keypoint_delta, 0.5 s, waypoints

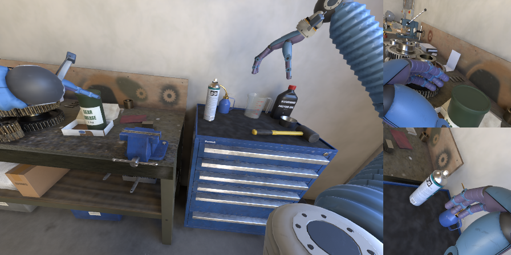R 336 46 600, 0 100 0, -67 0 74, 116, tips 15 -27 139, 23 111 142, 6 111 142, -11 111 137. L -414 172 520, 9 48 87, 97 15 -18, 116, tips 15 27 139, 23 -111 142, 6 -111 142, -10 -112 137. Camera 348, 5 49 87, 100 -9 0

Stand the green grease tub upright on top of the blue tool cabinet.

R500500502 L464537524482502512478502487t500500500i500500500m500500500r500500500
